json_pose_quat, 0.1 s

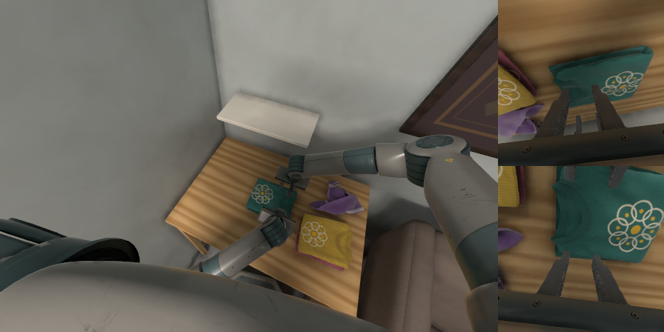R 595 -47 79, 23 2 -97, 18 98 6, 41. L 464 -27 80, 59 -6 -80, 19 98 7, 41. Base. Head 14 54. Camera 126 19 868, 56 14 -81, 25 -97 0
{"right": {"position": [0.595, -0.047, 0.079], "rotation": [0.114, 0.095, 0.989, 0.021], "gripper": 0.041}, "left": {"position": [0.464, -0.027, 0.080], "rotation": [0.314, 0.100, 0.944, 0.001], "gripper": 0.041}, "base": [0.000, 0.000, 0.000], "head": [0.249, 0.948]}

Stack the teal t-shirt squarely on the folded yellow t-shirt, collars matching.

{"right": {"position": [0.602, -0.014, 0.080], "rotation": [0.114, 0.092, 0.989, -0.006], "gripper": 0.046}, "left": {"position": [0.469, 0.006, 0.081], "rotation": [0.306, 0.087, 0.948, -0.026], "gripper": 0.045}, "head": [0.251, 0.948]}
